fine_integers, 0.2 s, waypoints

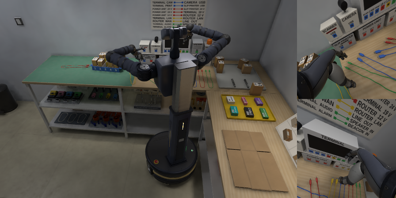R 529 -338 335, 20 11 -97, 78 -62 9, 67, tips 15 6 124, 24 88 126, 6 88 125, -10 40 66, -22 39 59. L 620 91 155, -11 -20 -97, -88 47 0, 89, tips 15 5 124, 24 -99 125, 6 -99 125, -10 -40 66, -21 -40 59. Base. Camera -1109 574 1091, 75 -24 -62, -32 -95 -3
52877,-33767,33454,-27961,-13621,-3549,6668,1493,613,12445,2373,8789,12584,631,8774,12508,-973,4027,6568,-2155,3938,5899,61989,9078,15473,15121,-25200,1769,8883,1463,496,12416,2386,-9881,12529,624,-9892,12511,-995,-4031,6582,-2114,-3954,5941,0,0,0

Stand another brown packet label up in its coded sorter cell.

49607,-43308,33486,-29733,-11886,-3224,6652,1503,584,12444,2370,8809,12582,597,8693,12556,-979,3952,6483,-2136,3937,5902,61897,9035,15531,15126,-25223,1758,8846,1471,490,12419,2379,-9875,12532,621,-9845,12486,-997,-4033,6539,-2086,-3958,5953,-1,0,-10
